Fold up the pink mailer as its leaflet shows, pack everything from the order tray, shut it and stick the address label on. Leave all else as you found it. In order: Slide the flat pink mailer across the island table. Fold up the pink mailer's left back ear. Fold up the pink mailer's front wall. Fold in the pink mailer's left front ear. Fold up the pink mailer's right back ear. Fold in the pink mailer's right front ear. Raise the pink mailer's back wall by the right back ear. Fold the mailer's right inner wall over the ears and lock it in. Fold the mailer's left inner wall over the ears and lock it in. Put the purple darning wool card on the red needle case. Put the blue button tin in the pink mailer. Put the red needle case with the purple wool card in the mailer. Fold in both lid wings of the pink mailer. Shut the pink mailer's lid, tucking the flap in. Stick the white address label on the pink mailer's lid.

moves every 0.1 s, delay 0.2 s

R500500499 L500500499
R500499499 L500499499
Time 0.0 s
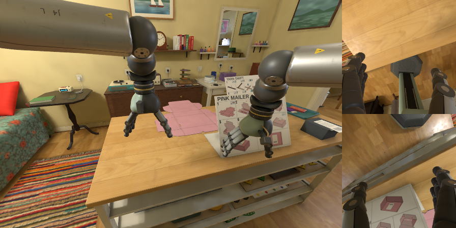C528 R574582334501600501402501518126t500425645i523574647m500574647r477574647e607498267 L486565340500600499598499481126t500576645i523426647m500426647r477426647e429488290 E511528

R500496499e500496501 L500496499e500496500
R500491499e500490501 L499491499e500490501
R499487499e500485501 L499486499e500485501
R499483499e500482501 L500483499e500482501
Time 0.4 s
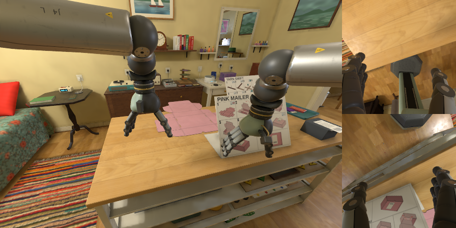C528 R574582334501600500402501518126t500425645i523574647m500574647r477574647e607499266 L486565340500600499598499481126t500576645i523426647m500426647r477426647e429489290 E511528

R500479499e500480500 L500480499e501480500
R500475499e498478499 L500475499e502478498
R500476499e498478499 L500476499e502479498
R500479499e499480500 L500479499e501480500
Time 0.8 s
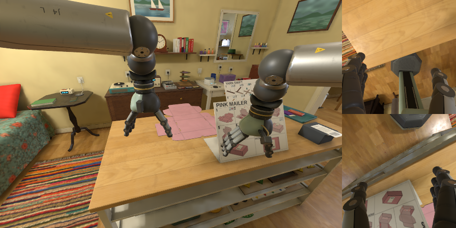C528 R574582334501600500402501518126t500425645i523574647m500574647r477574647e607499266 L486565340500600499598499481126t500576645i523426647m500426647r477426647e429489290 E511528

R500481499e500480501 L499481499e500480501
R499480499e500480501 L500481499e500479501
R499480499e500480501 L500480498e500479500
R500479499e500479500 L500479498e500479500
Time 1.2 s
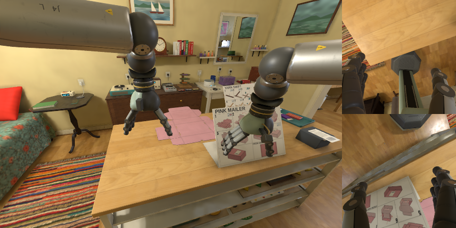C528 R574581334501600500402501518126t500425645i523574647m500574647r477574647e606498266 L486564340500600499598499481126t500576645i523426647m500426647r477426647e429489289 E511528

R500479499e499479500 L499479499e500480500
R500480499e500480500 L499480499e500480501
R500481499e500480501 L500482499e500480501
R500481499e500480501 L500481499e501480501
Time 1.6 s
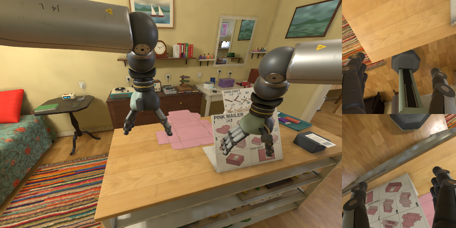C528 R574580334501600501402501518126t500425645i523574647m500574647r477574647e606498266 L486563340500600499598499481126t500576645i523426647m500426647r477426647e429489289 E511528

R500479499e499479500 L500479499e501479500
R499480499e500479500 L500480499e500479500
R499480499e500480501 L500481498e500480501
R500480499e500480501 L499480499e500480501
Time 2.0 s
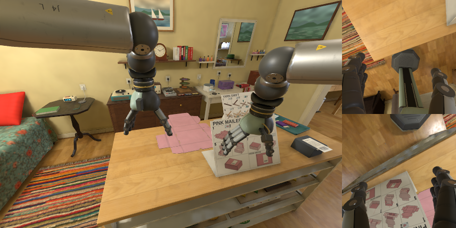C528 R574581334501600501402501518126t500425645i523574647m500574647r477574647e606498266 L486564340500600499598499481126t500576645i523426647m500426647r477426647e429489289 E511528

R500480499e500480500 L499480499e500479500
R500481498e500480500 L500481499e500480500
R500480498e500480500 L500480499e501480500
R500480499e500480501 L500480499e501480500
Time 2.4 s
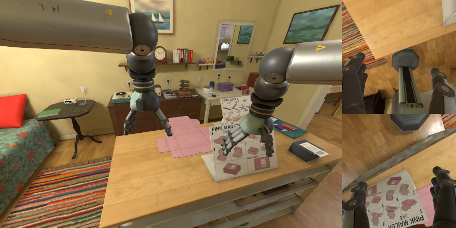C528 R574581334501600500402501518126t500425645i523574647m500574647r477574647e606498266 L486564340500600499598499481126t500576645i523426647m500426647r477426647e429489289 E511528

R499480499e499480501 L500479499e500479500
R499480499e499480501 L500480498e500480501
R500480499e500480501 L499481498e500480501
R500483499e501481501 L499483499e499481502
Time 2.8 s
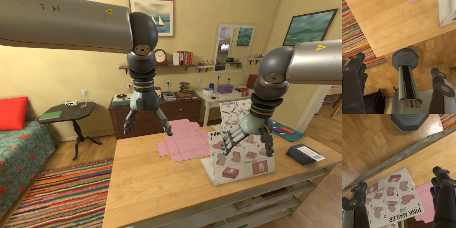C528 R574581334501600500402501518126t500425645i523574647m500574647r477574647e606498266 L486564340500600499598499481126t500576645i523426647m500426647r477426647e429489289 E511528

R500488499e501483502 L500487499e498483503
R500492499e501488501 L500492499e499489502
hold
hold
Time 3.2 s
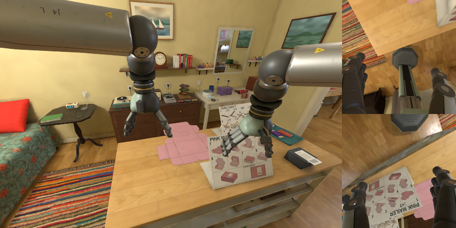C528 R574582334501600501402501518126t500425645i523574647m500574647r477574647e607499267 L486565340500600499598499481126t500576645i523426647m500426647r477426647e429489290 E511528

hold
L500500500500499500500
L500502503500497499500
L500506508500494498500
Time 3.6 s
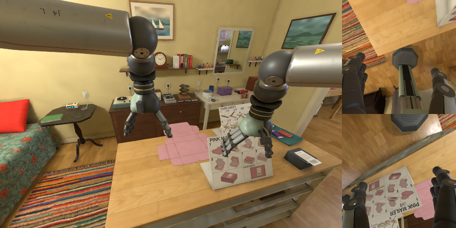C528 R574582334501600501402500518126t500425645i523574647m500574647r477574647e607498266 L486565340500600499598499481126t500576645i523426647m500426647r477426647e429489290 E511528

L500511514500490496500
L499515519500486495500e490518519
L497519524500482495500e488524523
L494524528499478494500e488527523
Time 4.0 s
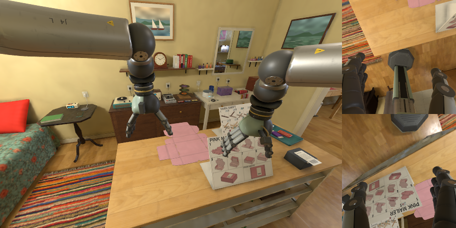C528 R574582334501600501402501518126t500425645i523574647m500574647r477574647e607498267 L486569345505600499600495493126t500576645i523426647m500426647r477426647e427491293 E511528

L490529532499474493500e485531523
L485534534498471494500e483535523
L480540535497468494500e483539523
L473546535496464495500e481543520
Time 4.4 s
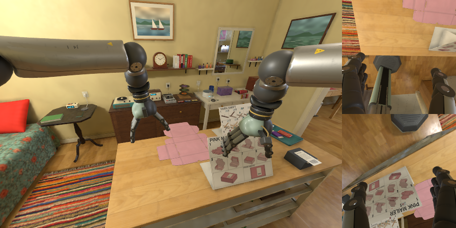C528 R574583334501600501402501518126t500425645i523574647m500574647r477574647e607498266 L483580359514599500595487529126t500576645i523426647m500426647r477426647e422503303 E511528

L466551533496462496500e480545516
L459554529495461498500e480545512
L453557523495460500500e480544508
L447560517495460501500e479543504
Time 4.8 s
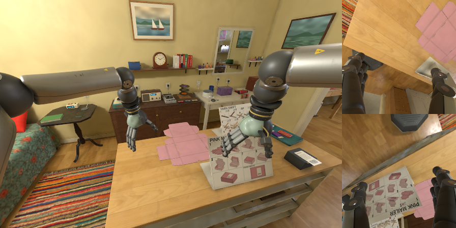C528 R574583334501600500402501518126t500425645i523574647m500574647r477574647e607498266 L470601374519598502564485575126t500576645i523426647m500426647r477426647e414521311 E511528

L444559511495462502500e480542501
L442558505495463504500e482538498
L441555498495465505500e484535496
L445547493496470506500e483531493
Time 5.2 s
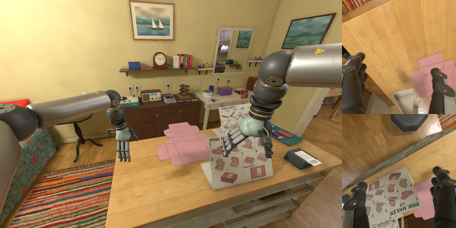C528 R574583334501600501402501518126t500425645i523574647m500574647r477574647e607498266 L446628381515599504509495599126t500576645i523426647m500426647r477426647e405541314 E511528

L448542490497473506500
L456534489497478506500
L465526489498482505500
L476518491499488504500
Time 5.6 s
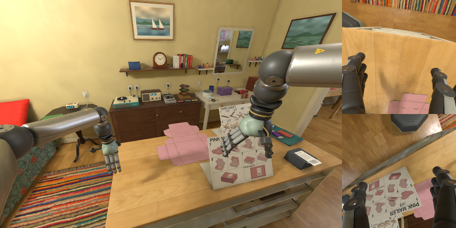C528 R574582334501600501402501518126t500425645i523574647m500574647r477574647e607498266 L422648378505600502465500594126t500576645i523426647m500426647r477426647e398554311 E511528

L486510494499494502500
L494504497500497501500
hold
hold
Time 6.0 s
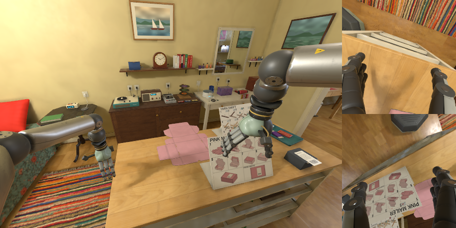C528 R574582334501600501402501518126t500425645i523574647m500574647r477574647e607498266 L413655375500600500451500587126t500576645i523426647m500426647r477426647e395558309 E511528

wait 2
L501500498
hold
L501499498
hold
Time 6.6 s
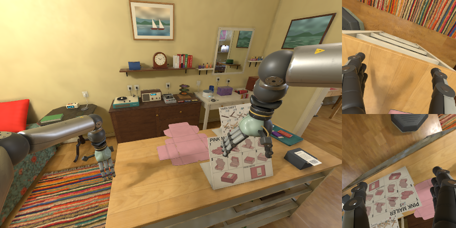C528 R574582334501600500402501518126t500425645i523574647m500574647r477574647e607498266 L413655375500600500450500587126t500576645i523426647m500426647r477426647e395558309 E511528

hold
hold
B502499498
B509496491
B520491480
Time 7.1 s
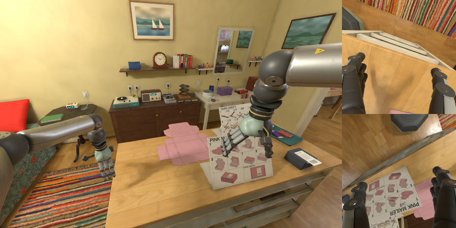C528 R574582334501600500402501518126t500425645i523574647m500574647r477574647e607498266 L413654375500600500450500587126t500576645i523426647m500426647r477426647e395558308 E511528

B531485469
B539481462
B544478457
L501500499 B545477455
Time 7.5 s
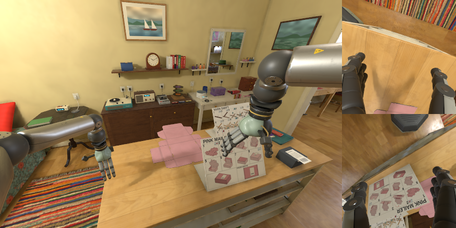C528 R575582334501600501402501518126t500425645i523574647m500574647r477574647e608498268 L413654376501600500451500587126t500576645i523426647m500426647r477426647e396558310 E511528

B543478457
B538481461
B533484466
B523489476
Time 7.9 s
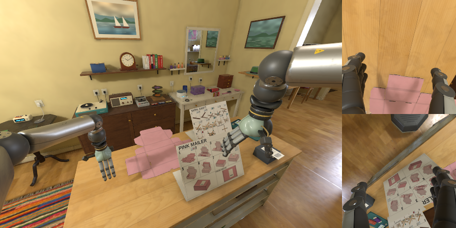C528 R574583334501600500402500518126t500425645i523574647m500574647r477574647e609498266 L413655375500600500451500587126t500576645i523426647m500426647r477426647e397558311 E511528

B512495488
hold
hold
hold
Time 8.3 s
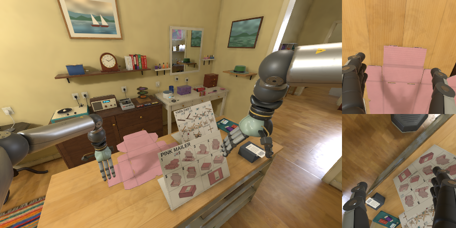C529 R574583333500600500402500518126t500425645i523574647m500574647r477574647e606498265 L412654374500600500450500587126t500576645i523426647m500426647r477426647e393558307 E511528

hold
hold
hold
hold
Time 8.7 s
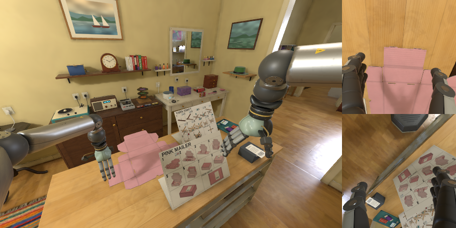C528 R574582334501600501402501518126t500425645i523574647m500574647r477574647e607498267 L413655375500600500451500587126t500576645i523426647m500426647r477426647e395558309 E511528

hold
hold
hold
E502509
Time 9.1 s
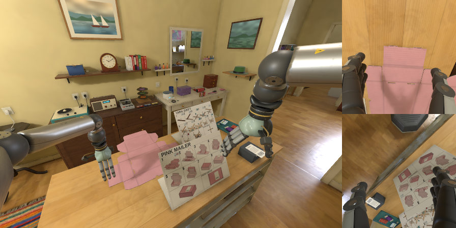C528 R574582334501600501402501518126t500425645i523574647m500574647r477574647e607498266 L413655375500600500451500587126t500576645i523426647m500426647r477426647e395558309 E511528

E506532
E512559
E516576
E515571
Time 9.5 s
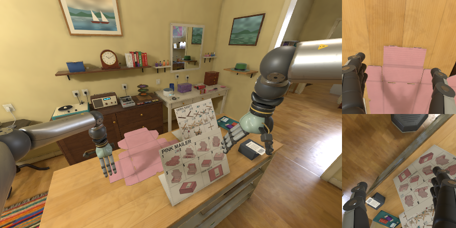C531 R575581334501600500402501519126t500425645i523574647m500574647r477574647e607497266 L414654376500600500451500587126t500576645i523426647m500426647r477426647e396557310 E511531

E510547
hold
hold
hold
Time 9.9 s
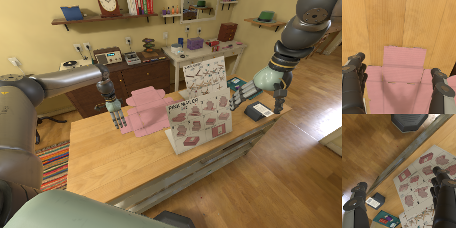C548 R582575333501600500403501525126t500425645i523574647m500574647r477574647e610490263 L424647385500600500457500590126t500576645i523426647m500426647r477426647e401550320 E515547

hold
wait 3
Lt500505497i500495497m500495497r500495497
Lt500515491i500485492m500485492r500485492
Lt500522484i500478487m500478487r500478487
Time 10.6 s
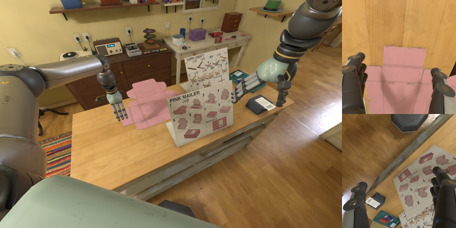C549 R582574333501600500403501526126t500425645i523574647m500574647r477574647e610490263 L425646386500600500457500590126t500576645i523426647m500426647r477426647e402550321 E515549

Lt500523482i500478485m500478485r500478485
Li500484488m500484488r500484488
Li500491493m500491493r500491493
hold
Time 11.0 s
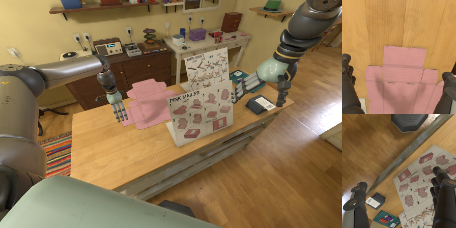C549 R582574333501600500403501526126t500425645i523574647m500574647r477574647e610490263 L425646386500600500457500590126t500596631i523404633m500404633r477404633e402550321 E515549

hold
L500523505t500498502i500503502m500503502r500503502
L500545512499500500500t500494506i500507505m500507505r500507505
L500550513t500490508i500511506m500511506r500511506
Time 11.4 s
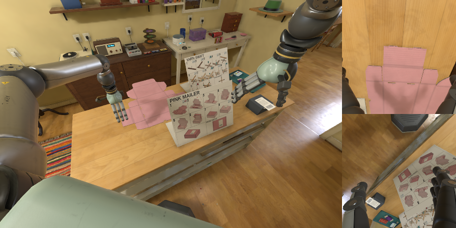C549 R582574333501600500403501526126t500425645i523574647m500574647r477574647e610490263 L425647387500600500457500590126t500602625i523398628m500398628r477398628e402550321 E515549

L501545512t500499501i500501500m500501500r500501500
L500531506t500495503i500502501m500502501r500502501
L500518501t500498502i500501501m500501501r500501501
L500511499t500496504i500505504m500505504r500505504
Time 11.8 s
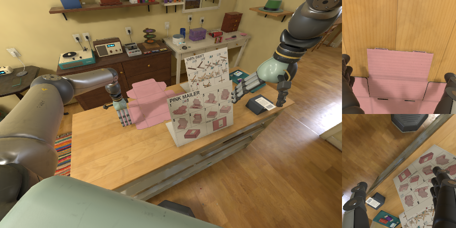C549 R582574333501600500403501526126t500425645i523574647m500574647r477574647e610490262 L425669392500600498457502590126t500596630i523405633m500405633r477405633e415563327 E515549

L500511499t500497503i500505503m500505503r500505503
L500507499500500500500t500498501i500501500m500501500r500501500
Lt500490506i500506503m500506503r500506503
Lt500498502i500501501m500501501r500501501
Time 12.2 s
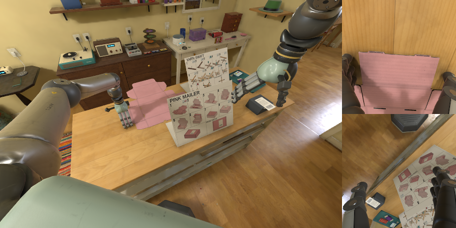C549 R582574333501600501403501526126t500425645i523574647m500574647r477574647e610490263 L425673392500600499457501590126t500593633i523409636m500409636r477409636e417565328 E515549

hold
Lt500498501i500501501m500501501r500501501
Lt500491505i500506504m500506504r500506504
Lt500485508i500509505m500509505r500510505
L500501499501500500500i500509505m500509505
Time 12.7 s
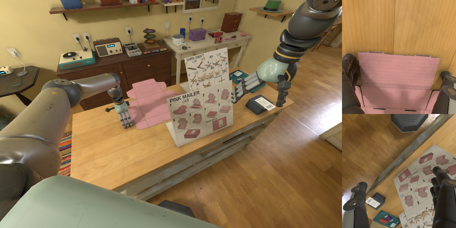C549 R582574333501600500403501526126t500425645i523574647m500574647r477574647e610490263 L425673392500600499457501590126t500591635i523411637m500411637r477411637e417566328 E515549

Lt500487507i500508504m500508504r500507504
Lt500489505i500507503m500507503r500506503
Lt500490504i500507503m500507503r500506503
Lt500493504i500505503m500505503
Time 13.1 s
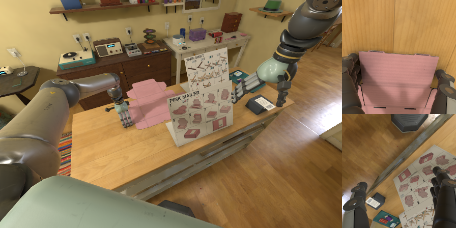C549 R582574333501600501403501526126t500425645i523574647m500574647r477574647e610490263 L425672393500600500457500590126t500582640i523417641m500417641r477417641e416565328 E515549

Lt500498501i500501501m500502501r500502501
Lt500501500i500500501m500500501r500501501
L500504498t500499501i500501501m500502501r500502502
L499503498
L494503496t500498501i500503501r500503502
L488503494t500497502i500503502m500503502r500504502
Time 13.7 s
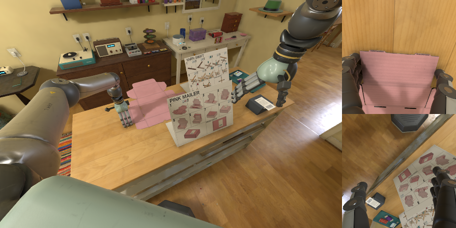C549 R582574333501600500403501526126t500425645i523574647m500574647r477574647e610490263 L425672393500600500457500590126t500581641i523419642m500419642r477418642e416565328 E515549

L478504491
L471504488
L464504485t500496502i500504502m500503502
L459504483t500495502m500504502r500504502
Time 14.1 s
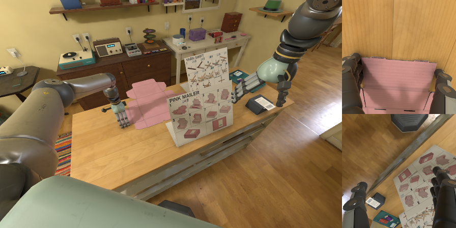C549 R582574333501600500403500526126t500425645i523574647m500574647r477574647e609490263 L418672390500600500457500590126t500581642i523419643m500420643r477419643e412564326 E515549

L455505480
L452505478t500495502i500504502m500504502r500504502
L450505476
L449506476t500494503i500505502m500505502r500504502
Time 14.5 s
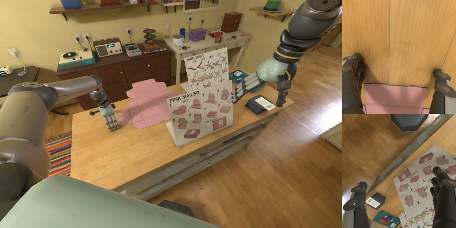C549 R582574333501600500403500526126t500425645i523574647m500574647r477574647e609490263 L402671384501600500457500590126t500579643i523421644m500421644r477421644e401563320 E515549

L450506475t500493503i500505502m500505502r500505502
L450506474499501501500t500492503i500506502m500506502r500505502
L452507472t500491503i500506502m500506502r500506502
L456507471t500489505i500506503m500506503r500506503
